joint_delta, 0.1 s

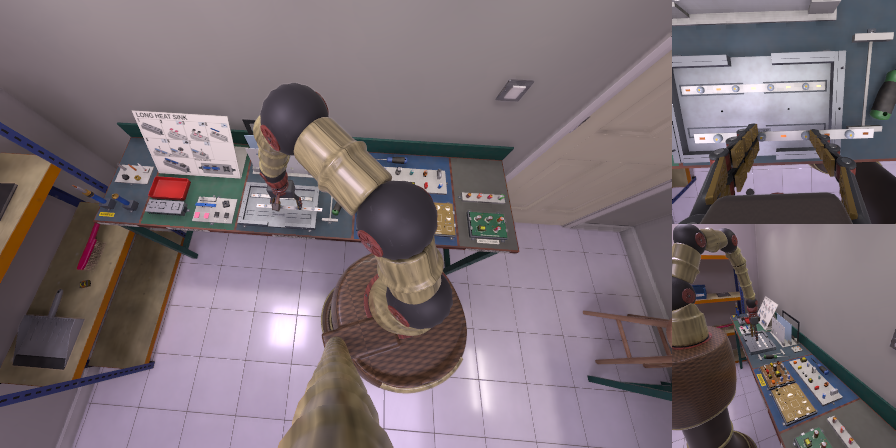R joints -27 32 43 82 -3 22 49, 524 245 77, 1 -1 -100, -33 -94 1, 79. Torso joints 419. Base. Camera 33 181 1049, 34 -10 -93, -27 -96 0

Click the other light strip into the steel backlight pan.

R469538482458519522514494
